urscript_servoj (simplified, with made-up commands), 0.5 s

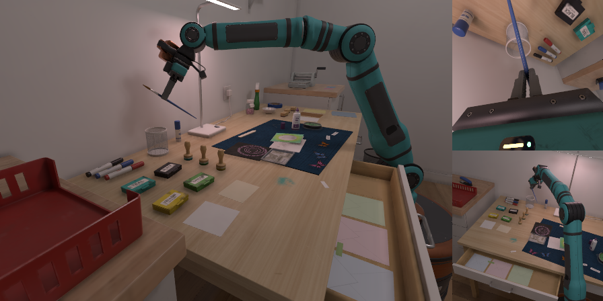R joints 58 26 67 9 58 -18, 593 -807 226, 37 -35 -86, 68 73 0, 8. Camera 1222 -184 352, -80 -47 -37, -50 86 0
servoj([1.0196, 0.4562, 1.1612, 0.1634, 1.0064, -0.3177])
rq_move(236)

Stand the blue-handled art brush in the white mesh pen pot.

servoj([1.0548, 0.4876, 1.1197, 0.2411, 0.9615, -0.4213])
rq_move(255)
